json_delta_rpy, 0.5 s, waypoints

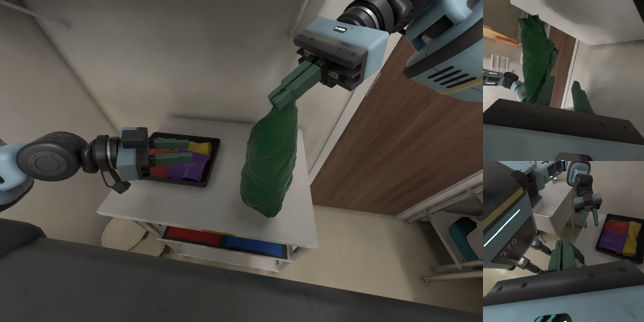R 414 -12 392, -47 71 -53, 83 56 0, 2. L 415 178 249, 48 -82 -31, 87 50 1, 34. Base. Head 8 50. Camera 177 11 517, 64 9 -76, 15 -99 0

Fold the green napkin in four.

{"right": {"position": {"x": 0.1, "y": 0.0, "z": 0.0}, "rotation": {"roll": -0.1, "pitch": 0.0, "yaw": 0.0}, "grip": 0.00}, "left": {"position": {"x": 0.1, "y": 0.2, "z": -0.2}}, "base": {"forward": 0.0, "left": -0.1, "turn_left": 0.0}}
